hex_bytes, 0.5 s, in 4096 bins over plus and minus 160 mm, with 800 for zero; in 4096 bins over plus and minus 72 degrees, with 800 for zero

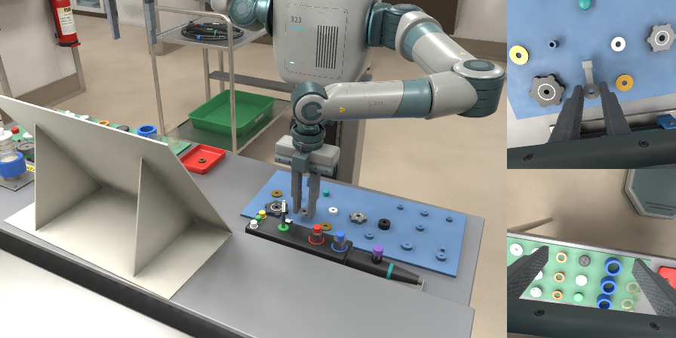R -364 389 1414, 0 100 0, 89 0 -45, 128. L 108 630 862, 0 100 0, 88 0 -48, 25. Base. Camera 1520, -1 52 86, 100 1 0

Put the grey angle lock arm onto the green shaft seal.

80080080080080080000060880931F8017FC7F2FFF800800800
